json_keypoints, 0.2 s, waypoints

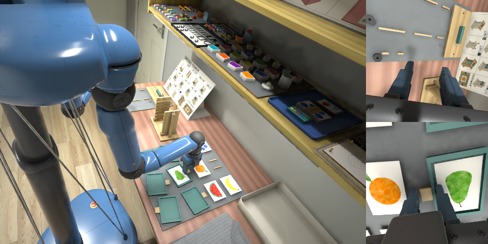R 459 -240 25, 0 0 -100, -100 8 0, 31. L 420 380 209, 53 0 -85, 82 -23 52, 46. Base. Camera -145 -694 954, 56 52 -64, 77 -62 17
{"right": {"points": [458.5, -239.9, 145.3, 484.3, -242.2, 25.4, 433.3, -237.9, 25.3]}, "left": {"points": [356.7, 379.7, 311.2, 447.4, 371.9, 226.4, 393.2, 387.2, 192.5]}, "base": [0.0, 0.0, 0.000]}

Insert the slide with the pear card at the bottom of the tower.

{"right": {"points": [457.7, -239.6, 143.6, 478.3, -241.5, 23.7, 438.3, -237.8, 23.5]}, "left": {"points": [357.7, 379.1, 311.5, 448.7, 371.2, 226.9, 393.7, 386.8, 192.6]}, "base": [0.1, -0.3, 0.000]}
